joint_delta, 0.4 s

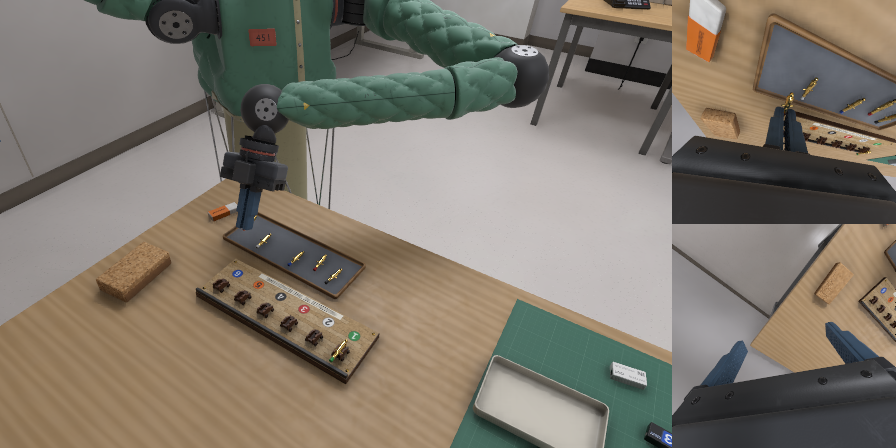R joints -20 120 22 100 117 -84 20, 691 -568 299, 0 0 -100, 0 100 0, 110. L joints 87 18 -93 116 59 -72 59, 649 -198 53, 37 -33 -87, 69 72 2, 4. Torso joints 540. Camera 1333 -269 602, -73 27 -63, 32 95 3

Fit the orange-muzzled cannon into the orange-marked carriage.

L517466497385521532372496
